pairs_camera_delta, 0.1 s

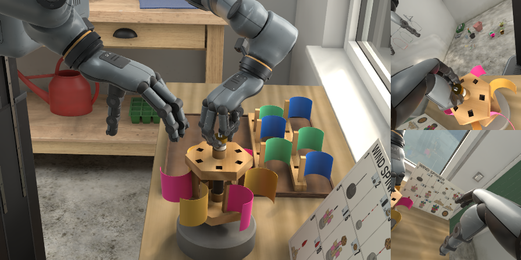R -78 -5 936, 19 90 40, 93 -4 -35, 96, tips 17 -13 122, 29 106 123, 6 107 125, -18 107 121. L 49 14 1179, -4 90 44, 80 -24 56, 20, tips 16 -27 123, 25 -65 125, 6 -61 125, -13 -40 59. Base. Camera 812, 2 -88 -47

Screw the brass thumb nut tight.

R: position x=+0 y=-2 z=+1 thumb thumb_x=+0 thumb_y=+0 thumb_z=+0 index index_x=+0 index_y=+0 index_z=+0 middle middle_x=+0 middle_y=+0 middle_z=+0 ring ring_x=+0 ring_y=+0 ring_z=+0 | L: position x=+0 y=-2 z=+3 rotation rx=-0.4 ry=+18.8 rz=+10.3 grip=-15 thumb thumb_x=+2 thumb_y=-11 thumb_z=-3 index index_x=-1 index_y=+10 index_z=-3 middle middle_x=+0 middle_y=+7 middle_z=-3 ring ring_x=+0 ring_y=+0 ring_z=-1 | base forward=+0 left=+0 turn_left=+0.0
